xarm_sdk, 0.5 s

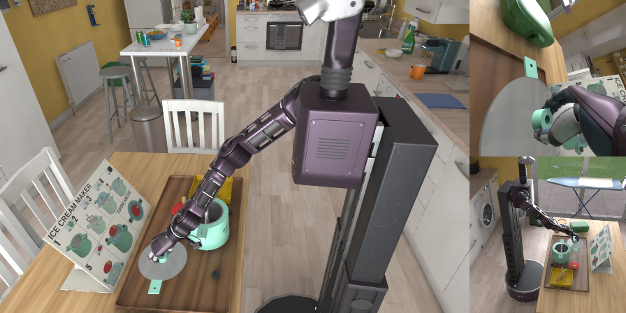R 540 42 79, 27 -27 -92, 71 70 0, 29, tips 13 17 104, 20 60 106, 5 59 106, -8 36 47, -18 35 43. Base. Camera 164 676 956, 14 -82 -56, -99 -16 -2
arm.set_servo_cartesian([539.9, 41.7, 79.0, 179.8, 22.4, 134.5])
arm.set_gripper_position(309)
arm.move_thumb(12.5, 17.2, 104.5)
arm.move_index(20.0, 59.6, 105.6)
arm.move_middle(4.7, 58.7, 105.5)
arm.move_ring(-8.2, 35.9, 46.7)
arm.move_little(-18.3, 34.8, 42.7)
base.move(0.0, 0.0, 0.0)

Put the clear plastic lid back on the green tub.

arm.set_servo_cartesian([528.6, 24.4, 163.7, 179.8, 22.3, 134.5])
arm.set_gripper_position(152)
arm.move_thumb(13.9, 33.3, 100.5)
arm.move_index(18.8, 50.4, 103.6)
arm.move_middle(5.4, 50.8, 102.5)
arm.move_ring(-8.2, 36.0, 46.4)
arm.move_little(-18.0, 34.8, 42.7)
